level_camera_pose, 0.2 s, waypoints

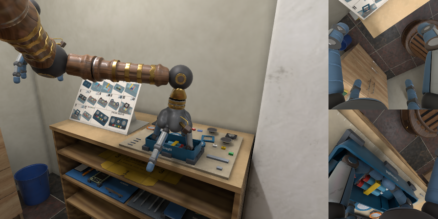R 24 360 622, -11 99 0, -87 -9 48, 3, tips 0 -13 151, 139 0 163, 0 10 149, -142 1 161. L -567 112 873, 0 100 0, 95 0 -30, 195, tips 0 110 179, 110 0 179, 0 -110 179, -110 0 179. Camera 373, 0 29 96, 100 -1 0
R506590405489599500413491548003t500500500i500500500m500500500r500500500 L358528468500600500595500470195t500500500i500500500m500500500r500500500

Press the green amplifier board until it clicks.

R505594406489599500413490548000t500500503i497500502m500497501r504499503
